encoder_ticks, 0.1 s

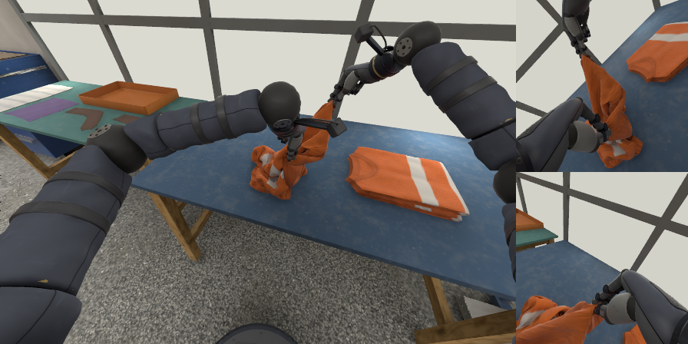R joints 92 36 -64 69 76 -69 37, 718 -191 1091, 8 38 -92, 100 0 9, 0, tips 15 39 125, 25 48 125, 7 49 126, -10 43 56, -22 42 51. L joints 91 15 -76 100 56 -86 59, 546 -59 1002, 8 1 -100, -92 37 -7, 0, tips 13 -42 124, 22 -44 123, 7 -54 125, -10 -43 56, -22 -42 51. Torso joints 603. Base. Head 4 43. Camera 133 6 1319, 73 5 -69, 7 -100 0
3095,2458,1323,2827,2914,1263,2467,0,15,39,125,25,48,125,7,49,126,-10,43,56,-22,42,51,3079,2215,1188,3181,2683,1071,2721,0,13,-42,124,22,-44,123,7,-54,125,-10,-43,56,-22,-42,51,603,0,0,2048,2096,2540

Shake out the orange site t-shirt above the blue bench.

3111,2477,1318,2877,2895,1255,2498,0,20,76,107,18,32,117,4,31,115,-10,42,56,-21,41,52,3100,2245,1220,3200,2696,1042,2734,0,20,-75,106,18,-32,118,5,-37,117,-11,-43,56,-21,-42,51,606,0,0,2048,2096,2541
